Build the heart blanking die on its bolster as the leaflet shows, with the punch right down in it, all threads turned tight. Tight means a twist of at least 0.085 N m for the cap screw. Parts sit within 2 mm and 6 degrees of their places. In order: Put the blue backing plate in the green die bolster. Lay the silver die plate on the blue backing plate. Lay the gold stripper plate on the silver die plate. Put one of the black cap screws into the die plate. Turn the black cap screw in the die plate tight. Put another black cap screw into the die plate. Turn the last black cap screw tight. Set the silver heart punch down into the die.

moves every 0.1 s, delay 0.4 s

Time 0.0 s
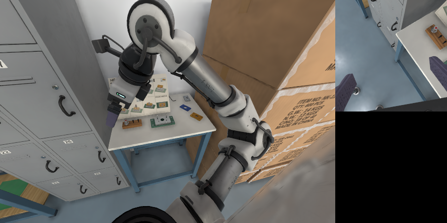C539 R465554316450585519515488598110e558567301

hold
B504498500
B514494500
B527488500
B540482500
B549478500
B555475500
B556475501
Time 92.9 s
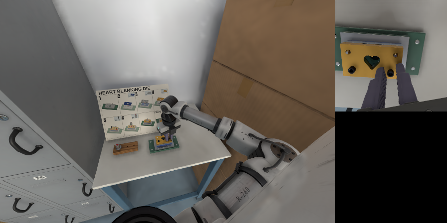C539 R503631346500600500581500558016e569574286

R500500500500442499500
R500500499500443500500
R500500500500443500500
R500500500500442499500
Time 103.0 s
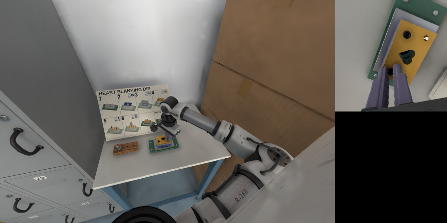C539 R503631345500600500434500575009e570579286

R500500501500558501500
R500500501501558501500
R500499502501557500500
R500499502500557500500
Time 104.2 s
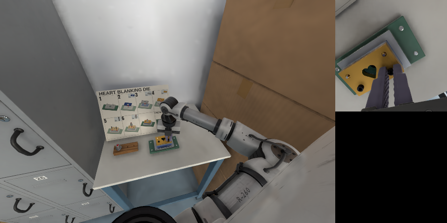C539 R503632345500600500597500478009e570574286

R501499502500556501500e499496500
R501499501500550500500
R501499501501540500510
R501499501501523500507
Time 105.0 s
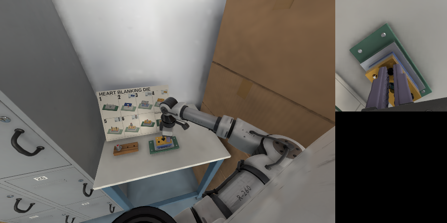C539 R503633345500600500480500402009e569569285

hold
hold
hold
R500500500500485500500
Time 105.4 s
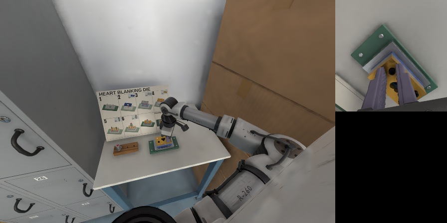C539 R503632346500600500472500404016e569569285

R500500500500468499500
R500500500500455499500
R500500500500447499500
R500500500500443500500e501511501
R500500500500442500500
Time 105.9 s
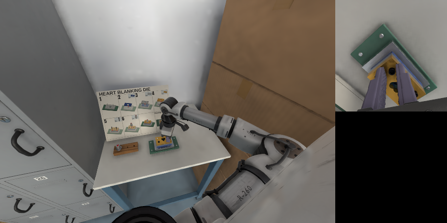C539 R503632346500600500480500402016e569569285

R500500500500442499500
R500500500501442499500
R499500500501443500500
R500500499500443500500
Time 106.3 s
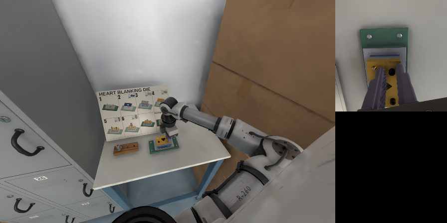C539 R503632346500600500550500413016e569572286

R500500500500442499500e500507501
R500500500500442499500
R500500500500442499500
R500500500500443499500
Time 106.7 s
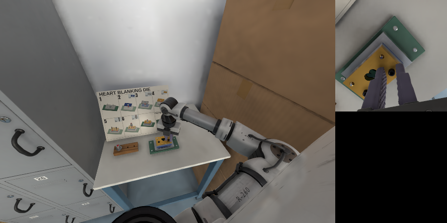C539 R503633346500600500598500479016e570575286

R500500500500443500500
R500500500500442500500
R500500500500442500500e500509501
R500500500501442499500
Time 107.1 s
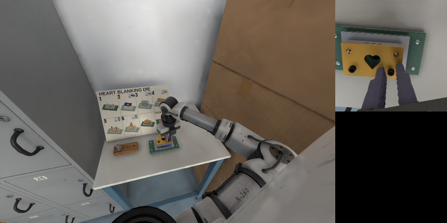C539 R503632345500600500581500559016e570576286

R500500500501442499500
R500501500500442499500
R500500500500443499500
R500500500500443500500e499507501
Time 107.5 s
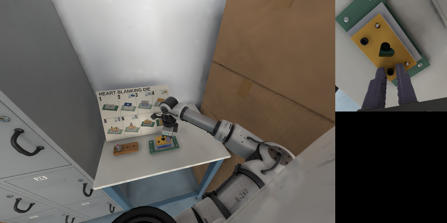C539 R503632345500600500510500600016e570580286

R500500500500442500500
R500500500500442499500
R500500500500442499500
R500500500500444499500
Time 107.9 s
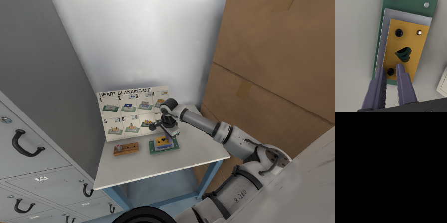C539 R503633345500600500432500574016e570581286

R500500500500451499500
R500500500500460499484
R500500500500477500500
R501500500500492500500
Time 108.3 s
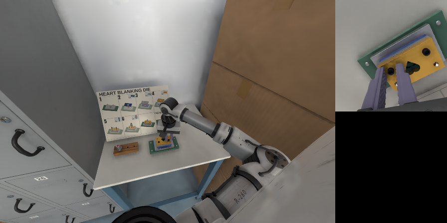C539 R503633345500600500400500499016e570583287

hold
hold
R500500500500500500500
hold
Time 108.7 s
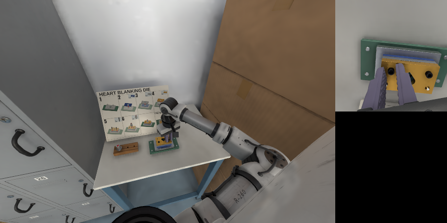C539 R503633345500600500416500445016e570583287

hold
R501500500500515500500e500503500
R501500500500532500500
R501500500500546501500
R500500500500553501500
R500500500500557501500
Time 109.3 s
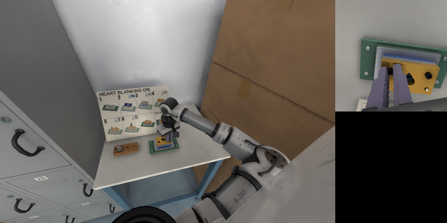C539 R503633345500600500416500446008e570583287

R500500500500558501500
R500500500500558501500e500500500
R500500501499558501500
R500500501500557501500
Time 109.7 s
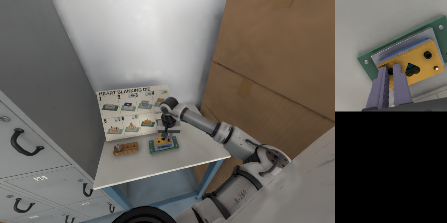C539 R503632345500600500401500511008e570582286

R500500501500557501500
R500500501500558501500
R500499501500558501500
R500499501500558500500
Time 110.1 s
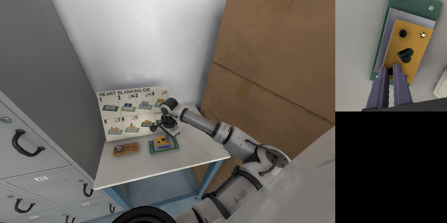C539 R503633345500600500442500581008e570582287

R500499501500558500500
R500499501500558501500
R500499501501558501500
R500499502501558500500e500498500
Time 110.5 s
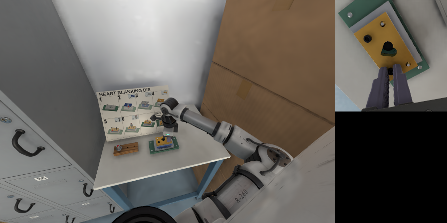C539 R503633345500600500522500598008e570580286

R500499502500557500500
R500499502500557500500
R500499502501558500500
R500499502501558500500
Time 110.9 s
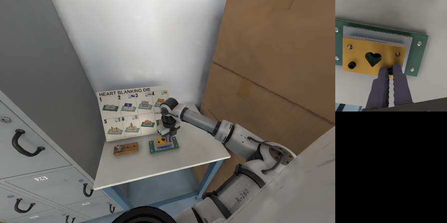C539 R503633345500600500587500549008e570578286

R500499502501558501500
R500499502500558501500
R500499502500558501500
R500499502500558500500
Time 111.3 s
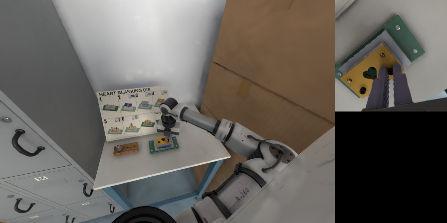C539 R503633345500600500595499468008e570576286

R501499501501556500500
R501499501501549500500e499495499
R500499501500540500510
R500499501500524500508
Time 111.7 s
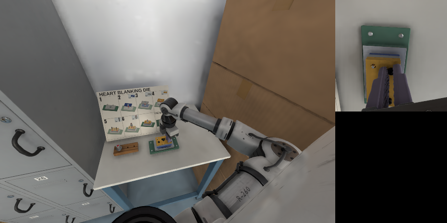C539 R503633345500600499539499408008e570573286

hold
hold
hold
hold
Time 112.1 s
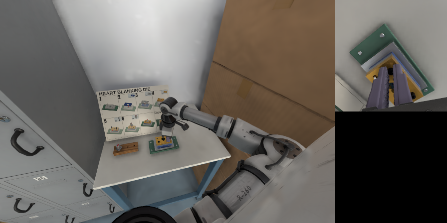C539 R503632345500600500475500403008e569569285

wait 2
R500500500500485500500
R500500500500468500500
R501500500500455500500
R501500500500447500500
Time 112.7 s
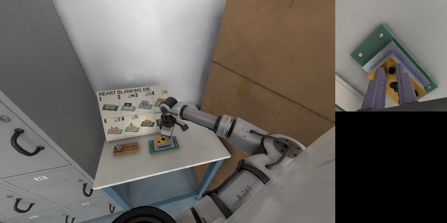C539 R503632346500600500472500404016e569569286

R500500500500443499500
R500500500501443499500e501511501
R500500500501443500500
R500500500500442500500
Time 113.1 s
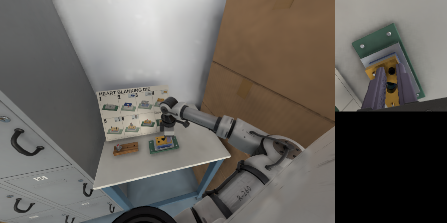C539 R503632346500600500511500401016e569570285

R500500500500442499500
R500500500501442499500
R500500500501442499500
R500500500500442499500
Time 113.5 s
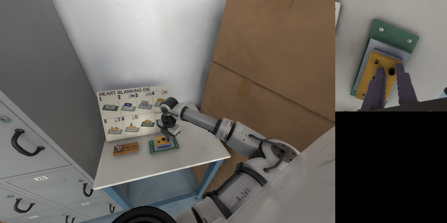C539 R503633346500600500581500441016e570575285

R500500500500443499500e500508501
R500500500500443500500
R500500500500442500500
R500500500500442499500
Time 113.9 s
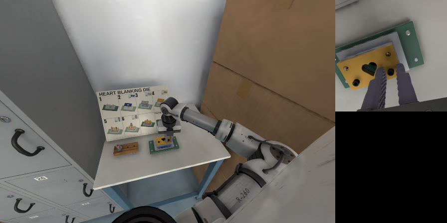C539 R503633345500600500598500521016e570576286

R500500500501442499500
R500500500500442500500
R500500500500443500500
R500500500500443499500
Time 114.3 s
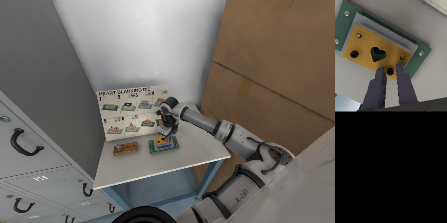C539 R503632345500600500550500587016e570578286

R500500500501442499500e500508501
R500500500500442499500
R500500500500442500500
R500501500500442499500
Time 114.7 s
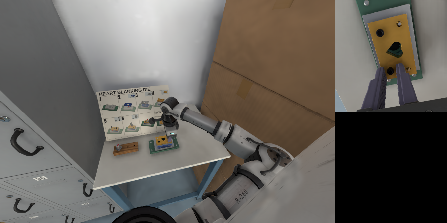C539 R503632346500600500469500595016e570580286

R500500500501442499500
R500500500500444499500
R500500500500451500500e500505500
R500500500500460500484
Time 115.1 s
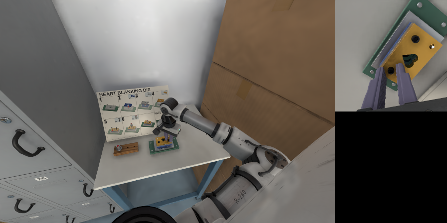C539 R503633345500600500408500540016e570583286

R500500500500477500500
hold
R500500500500499499500
hold
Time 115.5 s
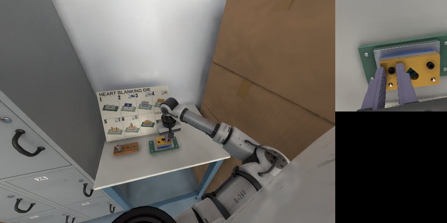C539 R503633346500600500407500463016e570583287

hold
R501500501501514500500
R501500501501530501500
R501500501500543501500
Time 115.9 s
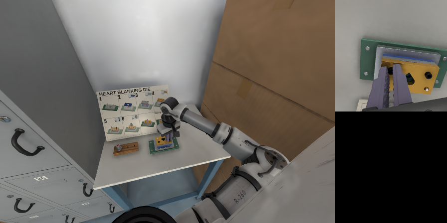C539 R503632345500600500417500444008e570584287

R501500501500550500500
R501500501500554500500
R501500501500555501500e500501500
R501500501500555501500
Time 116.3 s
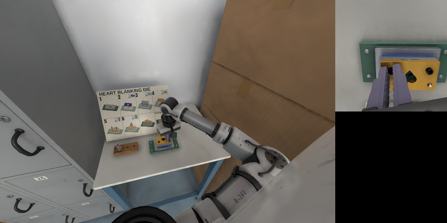C539 R503632345500600500408500462008e570583286

R501500501500555501500
R500500501500555501500
R500500501500554501500
R500500501500554501500
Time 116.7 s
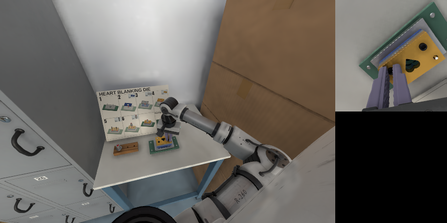C539 R503632345500600500406500535008e570582286

R500500501500555500500
R500500501500555500500
R500500501500554501500e500497499
R500500501500547501500
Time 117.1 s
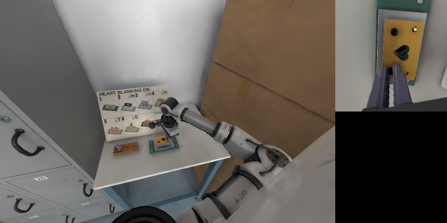C539 R503633345500600500458500591008e570581286

R500500502501540500500
R500500502501533500500e500498500
R500500502501529500500
R500500502500527500500
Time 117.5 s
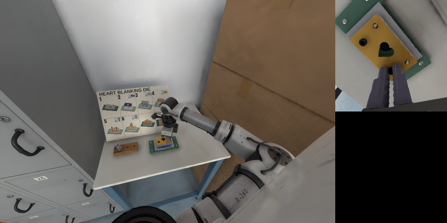C539 R503632345500600500534500594008e570578286

R500500502500527501500
R500500502501528501500
R500500502501528500500
R500500502501527500500
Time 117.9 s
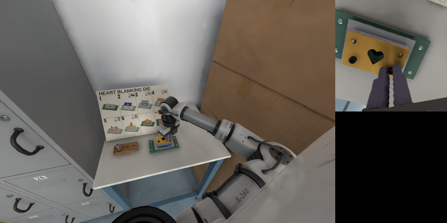C539 R503632345500600500575500566008e570577286

R500500502500526500500e500501501
R500500500500496500500
hold
hold
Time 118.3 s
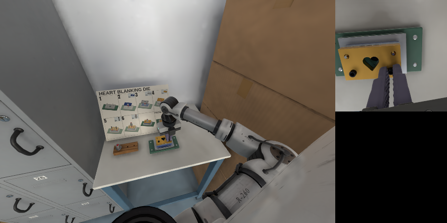C539 R503632345500600500595500532008e570576286

hold
hold
R500500500500508500500
R500500501500518500500
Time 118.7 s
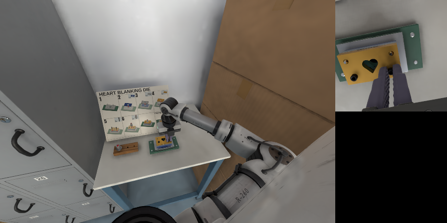C539 R503633345500600500596500526008e570577286

R500500501500526500500
R500500501500530500500
R500500501500532501500
R500500501500533501500
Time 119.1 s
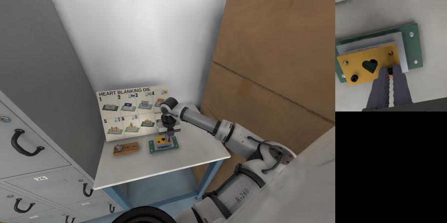C539 R503633345500600500598500519008e570577286

R500500500500533500500
R500500500500533500500
R499500500500533501500e500501500
R499500500500532501500
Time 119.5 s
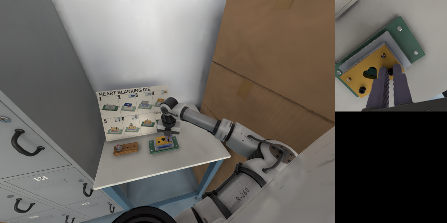C539 R503633345500600500597500477008e570576286

R499500500500527501500
R499500500500521500500
R499500500500513500500
hold
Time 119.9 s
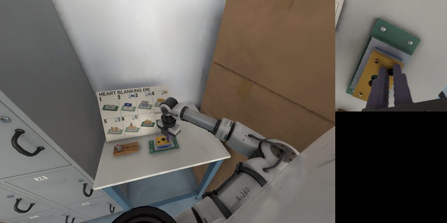C539 R503633345500600500575500434008e570574286

hold
hold
R499500501500499501510
hold
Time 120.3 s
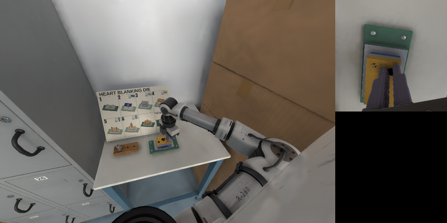C539 R503633345501600500556499417008e569574286

hold
hold
hold
hold
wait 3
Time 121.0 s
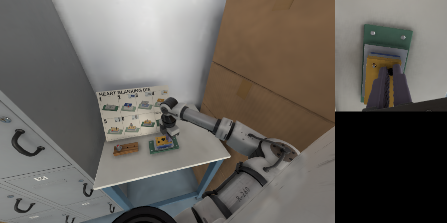C539 R503633345500600499556499417008e569574286

hold
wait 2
R498496499
R494492497501499499500
R484486494503497498500
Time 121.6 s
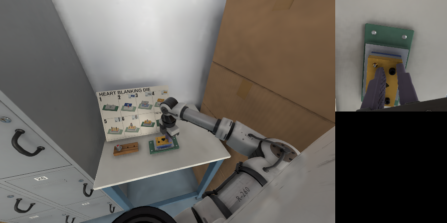C539 R503633346500600500556500417018e570574286

R472483491505494497528
R459484489506491496500
R451488489506490496500
R447492489507490496500
R445495490507490495500
